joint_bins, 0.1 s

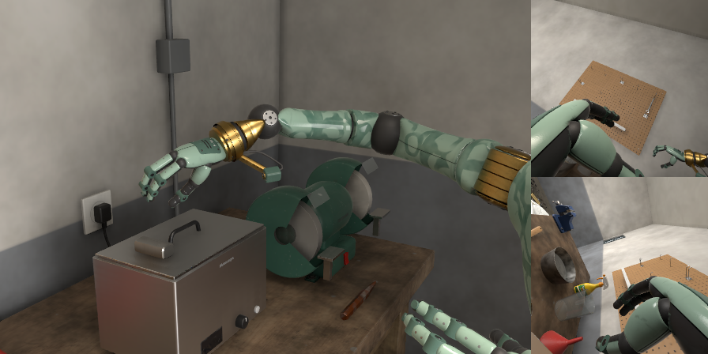R joints 111 73 76 77 -61 -30 -52, 539 -362 301, 61 -10 -78, 68 56 46, 40, tips 13 13 105, 18 65 105, 3 66 106. L joints 120 78 22 142 83 -49 -130, 317 83 309, 9 -99 5, -90 -11 -43, 81, tips 13 10 103, 18 -89 104, 3 -89 105. Torso joints 791. Camera 589 469 572, -23 -93 -28, -97 24 0

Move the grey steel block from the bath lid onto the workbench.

130 122 125 119 125 116 124 125 128 128 128 128 128 128 128 128 128 128 128 128 128 128 128 128 255 128 128 128 128 128 128 128 128 128 128
